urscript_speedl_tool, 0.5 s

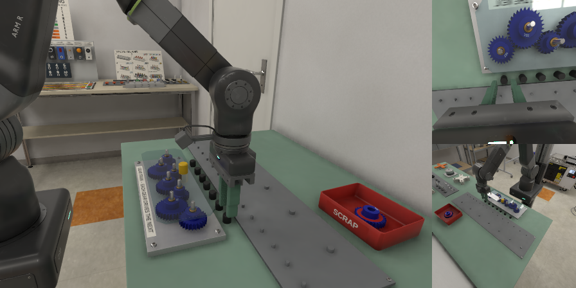R 32 296 441, 0 100 0, -33 0 94, 29. Base. Camera 323, 1 35 93, 100 -3 0

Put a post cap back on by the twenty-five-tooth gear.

speedl(in_tool([0.001, -0.001, 0.039, 0.00, 0.00, 0.00]), a=5)
rq_move(187)
set_base([0.000, 0.000, 0.000])
